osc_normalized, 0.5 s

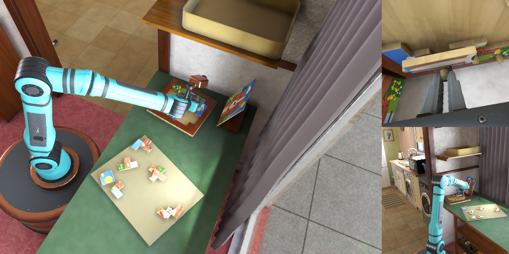R 767 311 69, 27 71 -65, -93 36 0, 9. Camera 783 -594 1239, 0 54 -84, 99 13 8

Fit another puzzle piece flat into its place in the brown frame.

[0.002, -0.003, -0.032, -0.001, 0.001, -0.013, 0.99]
